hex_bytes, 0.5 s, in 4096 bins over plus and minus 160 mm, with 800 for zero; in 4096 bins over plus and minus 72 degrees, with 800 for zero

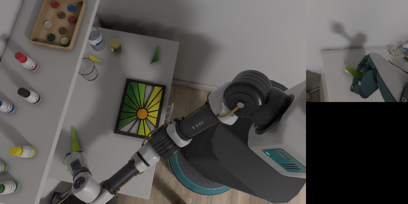R -326 1009 -14, -14 99 -3, -55 -5 84, 10, tips 17 29 107, 18 63 108, 6 44 64, -10 41 57, -21 41 52. Base. Camera 1038, -1 97 25, 100 1 0

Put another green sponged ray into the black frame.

60382676789081E3ABFFF8008008008008008008008077EC8008237EA7FC80A7F4800800800
